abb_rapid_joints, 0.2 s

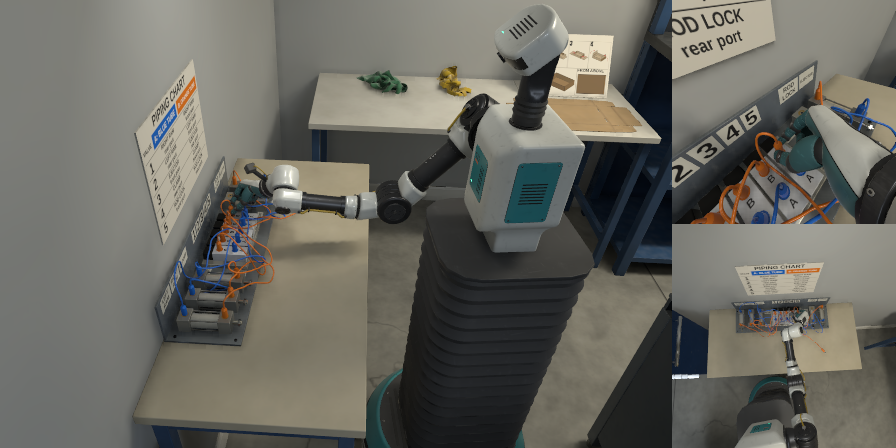R joints 34 3 64 -28 -53 93, 687 -315 936, 63 20 -75, 31 -95 0, 1, tips 14 36 125, 18 59 126, 7 46 62, -10 43 55, -22 42 51. Torso joints 399. Base. Camera 467 962 1864, -6 -79 -61, -100 6 2
MoveAbsJ [34.2,2.6,64.3,-27.8,-52.6,93.4], vmax, fine, tool0;
g_MoveTo 1.3;
Set_thumb [14.5,35.8,124.6];
Set_index [17.6,58.6,126.2];
Set_middle [6.8,45.6,62.5];
Set_ring [-10.1,43.5,55.4];
Set_little [-21.9,41.5,50.8];
Set_torso [399.2];
Set_base [0.0,0.0,0.0];

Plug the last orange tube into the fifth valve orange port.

MoveAbsJ [34.1,2.4,63.6,-28.5,-52.2,94.5], vmax, fine, tool0;
g_MoveTo 0.0;
Set_thumb [17.5,57.8,116.6];
Set_index [19.6,35.6,117.2];
Set_middle [6.7,45.5,62.9];
Set_ring [-10.0,43.0,55.5];
Set_little [-21.3,41.3,51.0];
Set_base [-0.1,-0.1,0.0];
